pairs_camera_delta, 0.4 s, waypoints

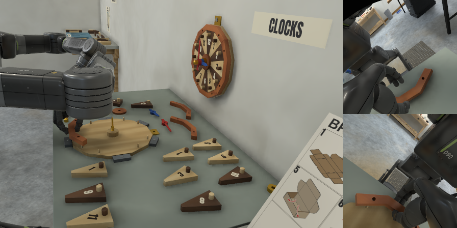R -319 47 877, -6 92 39, -92 10 -38, 15, tips 15 29 124, 23 59 125, 6 59 125, -10 43 56, -22 42 51. L -416 -72 1141, -6 92 39, 92 -10 38, 42, tips 15 -18 124, 24 -75 126, 6 -75 125, -10 -40 66, -22 -39 60. Base. Camera 455, 5 -92 -39

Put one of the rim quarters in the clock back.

R: position x=+7 y=+8 z=+6 rotation rx=+0.0 ry=-0.2 rz=-0.1 grip=-14 thumb thumb_x=+1 thumb_y=+14 thumb_z=-4 index index_x=-1 index_y=-6 index_z=-2 middle middle_x=-1 middle_y=-7 middle_z=-3 ring ring_x=+0 ring_y=+0 ring_z=+0 little little_x=+1 little_y=-1 little_z=+1 | L: position x=+0 y=+0 z=+0 grip=-1 thumb thumb_x=+0 thumb_y=+0 thumb_z=+0 index index_x=+0 index_y=+0 index_z=+0 middle middle_x=+0 middle_y=+0 middle_z=+0 ring ring_x=+0 ring_y=+0 ring_z=+0 little little_x=+0 little_y=+0 little_z=+0 | base forward=+0 left=+0 turn_left=+0.0
